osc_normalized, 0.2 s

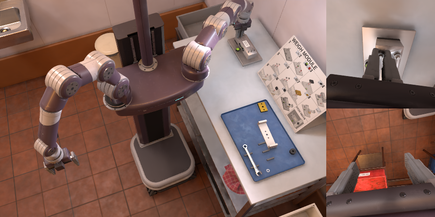R 237 -498 244, 0 0 -100, 0 100 0, 94. L -255 638 83, 1 -1 -100, 15 99 -1, 12. Base. Camera 824 -224 1496, -48 15 -87, 37 93 -4

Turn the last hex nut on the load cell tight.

[0.000, 0.000, 0.000, 0.000, 0.000, 0.000, -1.00, 0.001, -0.002, -0.001, 0.002, -0.006, -0.594, 1.00, 0.000, 0.000, 0.000]
